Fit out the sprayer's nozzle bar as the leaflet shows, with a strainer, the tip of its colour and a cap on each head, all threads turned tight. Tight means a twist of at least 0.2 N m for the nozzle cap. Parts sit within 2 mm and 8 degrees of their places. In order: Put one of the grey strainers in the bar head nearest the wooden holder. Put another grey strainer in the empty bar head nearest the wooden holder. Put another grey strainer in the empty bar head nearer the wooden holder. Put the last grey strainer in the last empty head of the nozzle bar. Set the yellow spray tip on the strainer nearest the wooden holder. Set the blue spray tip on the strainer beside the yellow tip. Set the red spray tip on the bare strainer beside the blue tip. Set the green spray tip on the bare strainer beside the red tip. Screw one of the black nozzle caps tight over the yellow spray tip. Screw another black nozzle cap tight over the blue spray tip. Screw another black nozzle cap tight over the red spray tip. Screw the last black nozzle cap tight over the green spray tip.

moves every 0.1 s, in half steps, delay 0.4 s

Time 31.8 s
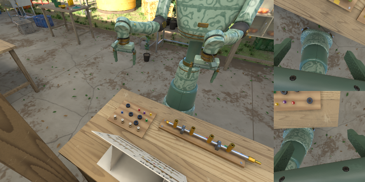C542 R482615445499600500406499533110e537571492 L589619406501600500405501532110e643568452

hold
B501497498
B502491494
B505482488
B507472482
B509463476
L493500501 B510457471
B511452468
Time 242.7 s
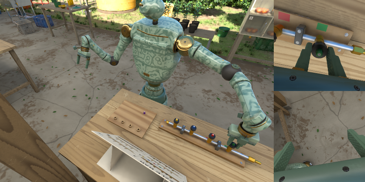C542 R381664515471588462420500561110e447667543 L626674339501600500589499455030e630609411

L499498501501492501500
L499498501501454501500
L500498500500412500500
L500500500500392500500
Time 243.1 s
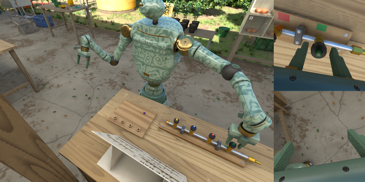C542 R381664515471588462420500561110e447667543 L627674339501600500589499455044e630609411

L500500500500388500500
L500498500500388500500
L500498500500388500500
L499500501501388499500
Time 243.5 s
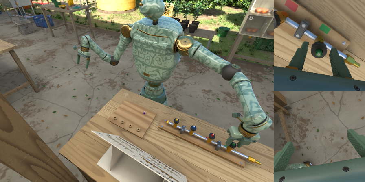C542 R381664515471588462420500561110e447667543 L626674339500600500600500497044e630609411

L499500501501388499500
L500498500500388500500
L501498501500388500500
L501498501500390500500
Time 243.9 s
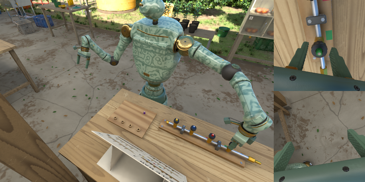C542 R381664515471588462420500561110e447667543 L626674339500600500570500572044e630609411

L500500500500390500500e500490497
L500500500500388500500
L500498500500388500500
L499498501500388500500
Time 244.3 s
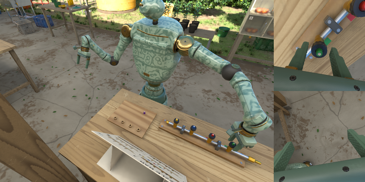C542 R381664515471588462420500561110e447667543 L626674339500600500494500600044e630609410

L501498501500388500500
L501500501500388500500
L500500500501388501500
L500500500501388501500
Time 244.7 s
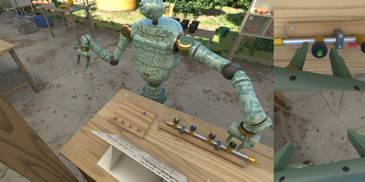C542 R381664515471588462420500561110e447667543 L626674339500600500422500563044e630607410

L500498500500396500500
L499498501500436500500
L501498501500478500500
L501500501500496500500
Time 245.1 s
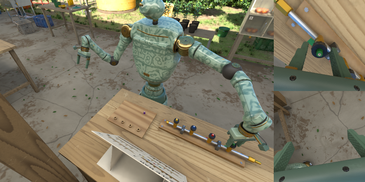C542 R381664515471588462420500561110e447667543 L626674339499600500401499484044e630607410

hold
hold
L500498500500502500468
hold
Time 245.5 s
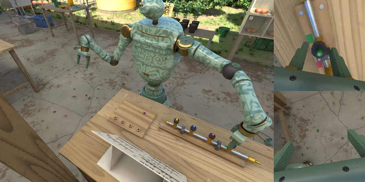C542 R381664515471588462420500561110e447667543 L626674339500600500415500447044e630607410

L500500500500500500500
hold
L500500500500506500500
L500500500500542500500
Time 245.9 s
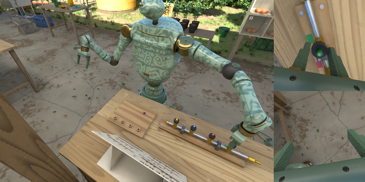C542 R381664515471588462420500561110e447667543 L626674339500600500415500448030e630607410

L500500500500580500500
L500500500500596500500
L500500500500600500500
L500500500500600500500
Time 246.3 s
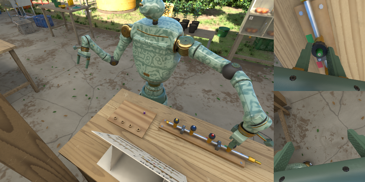C542 R381664515471588462420500561110e447667543 L626674339500600500412500452030e630607410

L501500501500600500500
L501500501500600500500
L501500501500602500500
L500500500500602500500e499494499
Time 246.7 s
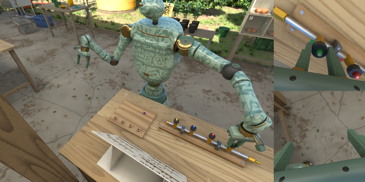C542 R381664515471588462420500561110e447667543 L626674339500600500402500521030e630608410

L500498500500600500500
L500498500500600500500
L501498501500600500500
L501498501500600500500
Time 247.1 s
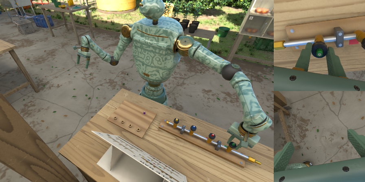C542 R381664515471588462420500561110e447667543 L626674339500600500443500582030e630609410

L501498501500600500500
L501498501500592500500
L499500501500580500500
L499500501500564500500
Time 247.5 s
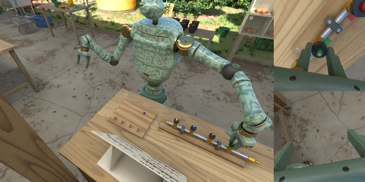C542 R381664515471588462420500561110e447667543 L626674339500600500521500598030e630608410

L501500501500550500500
L501500501500536500500
L501500501500528500500
L501498501500522500500
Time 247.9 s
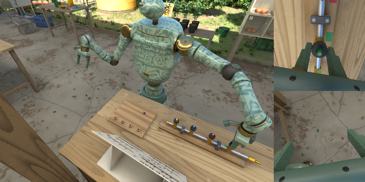C542 R381664515471588462420500561110e447667543 L626674339500600500568500573031e630609410

L501498501501516501500
hold
L500498503500504500500
hold
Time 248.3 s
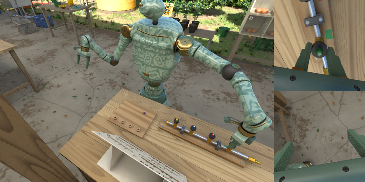C542 R381664515471588462420500561110e447667543 L626674339500600500583500555031e630609411

hold
L501498501500502500513
hold
hold
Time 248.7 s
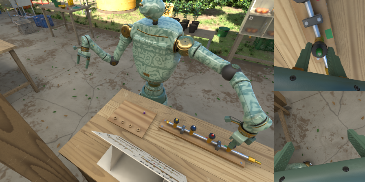C542 R381664515471588462420500561110e447667543 L626674339500600500586500551031e630609410

L499500501
L499496501
L500478500
L501454501
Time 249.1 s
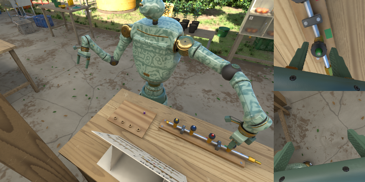C542 R381664515471588462420500561110e447667543 L627674339500600500586500551044e630609410

L504426507
L510408516
L521410532
L528424545
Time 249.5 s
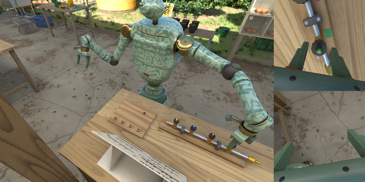C542 R381664515471588462420500561110e447667543 L626671339500600500586500551044e630608411

L526446545
L519466535
L510484518
hold
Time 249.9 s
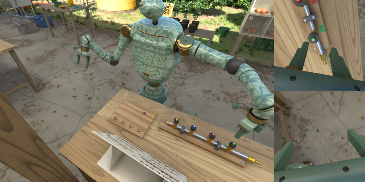C542 R381664515471588462420500561110e447667543 L629653344500600500586500550044e635602415

hold
hold
hold
hold
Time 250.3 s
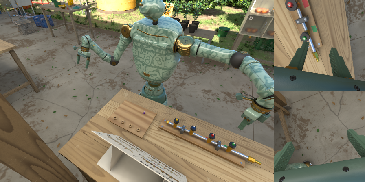C542 R381664515471588462420500561110e447667543 L633646350500600500586500550044e642596421

hold
hold
hold
hold
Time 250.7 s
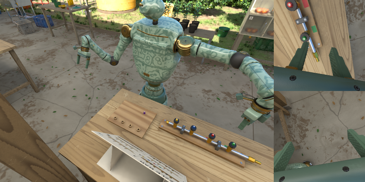C542 R381664515471588462420500561110e447667543 L633646350500600500586500551044e642596421

hold
hold
hold
hold
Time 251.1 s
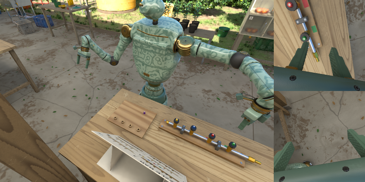C542 R381664515471588462420500561110e447667543 L633646350500600500586500551044e642596421

hold
L501498501
done
